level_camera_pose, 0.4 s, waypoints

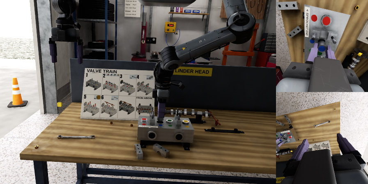R -278 126 838, 0 100 0, -100 0 4, 94. L 122 367 907, 0 100 0, 4 0 100, 29. Base. Camera 495, 1 28 96, 100 -4 0
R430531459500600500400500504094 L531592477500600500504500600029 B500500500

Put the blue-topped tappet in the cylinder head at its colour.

L530592477500600500503500600000
